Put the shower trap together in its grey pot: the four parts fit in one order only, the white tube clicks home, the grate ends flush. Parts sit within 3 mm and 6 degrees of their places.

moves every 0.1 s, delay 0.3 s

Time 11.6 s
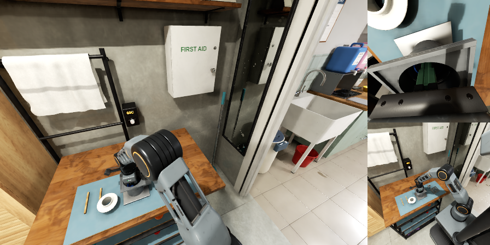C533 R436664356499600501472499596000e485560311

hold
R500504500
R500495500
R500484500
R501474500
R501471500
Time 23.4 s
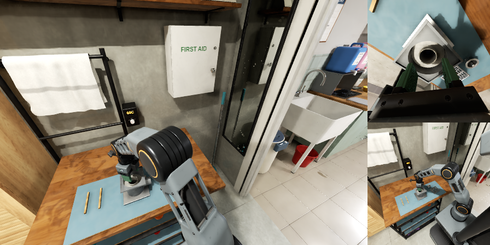C533 R438645357498600501524500597053e491554306

R536521534507512514500
R536524535507512514500
R536524534507511514500
R535523532507510513500
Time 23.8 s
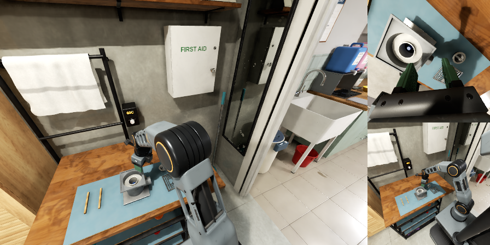C533 R449642368483598508535499594053e501550305

R530519528506509511500
R523515522505507509500
R515510515503505506500
R508505507
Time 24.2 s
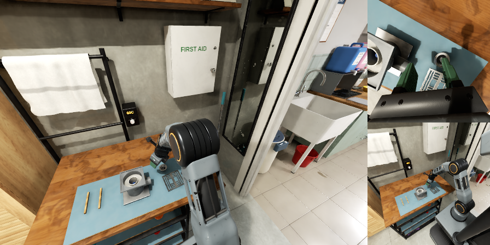C533 R463652382466592521550499586053e507551312

hold
hold
hold
R496509502500500500471
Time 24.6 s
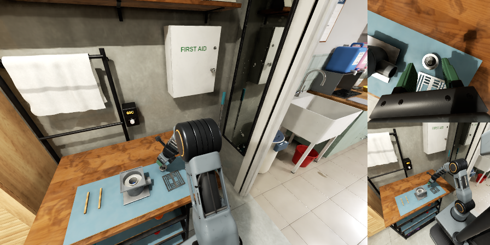C533 R470657388460587528557500582053e510553317

R492517505
R491520506
R493517505
R496514502
R498512502
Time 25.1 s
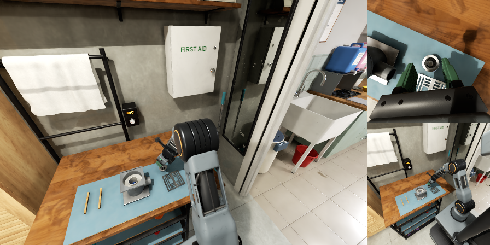C533 R469660389460587528557500582053e509555319

R499511501
R500510500
R500506500
R500502500
